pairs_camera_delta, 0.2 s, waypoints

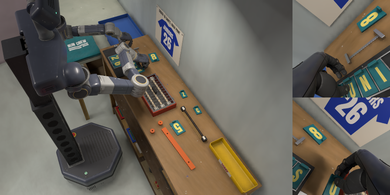R -21 -199 1600, 10 64 76, 90 -39 20, 2, tips 16 37 124, 24 54 126, 7 54 126, -10 43 56, -22 42 51. L -144 -377 1786, -7 49 87, -87 39 -29, 21, tips 16 -27 125, 24 -63 126, 7 -63 126, -10 -41 62, -22 -39 56. Base. Camera 1243, 0 -60 -80

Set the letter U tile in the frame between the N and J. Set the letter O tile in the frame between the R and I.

R: position x=-2 y=-3 z=+3 grip=-2 thumb thumb_x=+2 thumb_y=+13 thumb_z=-4 index index_x=-2 index_y=-6 index_z=-2 middle middle_x=-1 middle_y=-6 middle_z=-3 ring ring_x=+0 ring_y=+0 ring_z=+0 little little_x=+0 little_y=+0 little_z=+0 | L: position x=-7 y=-25 z=-6 grip=+19 thumb thumb_x=+0 thumb_y=+8 thumb_z=+0 index index_x=+0 index_y=-11 index_z=+0 middle middle_x=+0 middle_y=-11 middle_z=+0 ring ring_x=+0 ring_y=+0 ring_z=+2 little little_x=+0 little_y=+0 little_z=+2 | base forward=+0 left=+0 turn_left=+0.0
